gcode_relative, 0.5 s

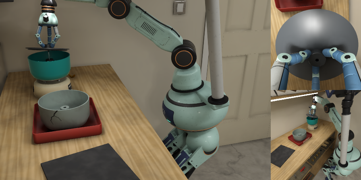R 585 -189 248, 11 23 -97, 81 -59 -5, 32, tips 0 -21 145, 22 13 146, -23 13 146. Base. Camera 568 1246 585, -26 -89 -38, -96 28 0

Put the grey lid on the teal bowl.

G91 G1 X-2.3 Y2.0 Z-3.2 A-1.7 B0.6 C0.0 S17.2
